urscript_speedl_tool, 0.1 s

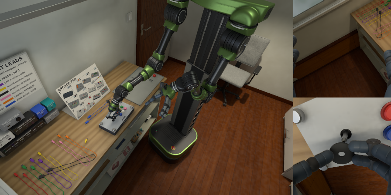R -188 1089 824, -9 99 -9, 64 13 75, 22, tips 0 -20 129, 12 17 131, -12 21 131. L 89 692 593, -61 53 -59, -49 34 80, 126, tips 0 75 145, 12 -75 147, -12 -74 146. Base. Camera 1184, 5 72 70, 100 -7 0

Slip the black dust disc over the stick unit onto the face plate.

speedl(in_tool([0.029, -0.001, 0.029, -0.19, -0.07, 0.01]), a=5) # right
rq_move(240) # right
set_thumb([0.000, 0.000, 0.000]) # right
set_index([0.000, 0.000, 0.000]) # right
set_middle([0.000, 0.000, 0.000]) # right
speedl(in_tool([0.000, 0.000, 0.000, 0.00, 0.00, 0.00]), a=5) # left
rq_move(0) # left
set_thumb([0.000, 0.000, 0.000]) # left
set_index([0.000, 0.000, 0.000]) # left
set_middle([0.000, 0.000, 0.000]) # left
set_base([0.000, 0.000, 0.00])
